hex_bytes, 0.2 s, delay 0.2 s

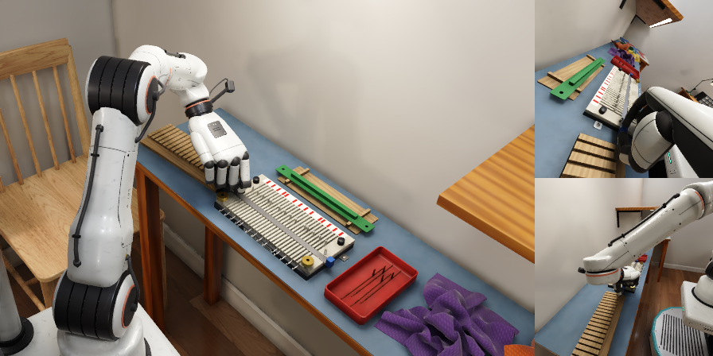R -15 917 1093, 8 99 -10, 60 -13 -79, 2, tips 24 50 155, 26 82 156, 9 64 89, -15 60 79, -31 60 72. Base. Camera 936, 5 62 78, 100 -8 0

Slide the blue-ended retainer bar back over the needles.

7F981273F800800800F087FF7DA7FF7F383A8008007F284C8037FB8398057DB826800800800
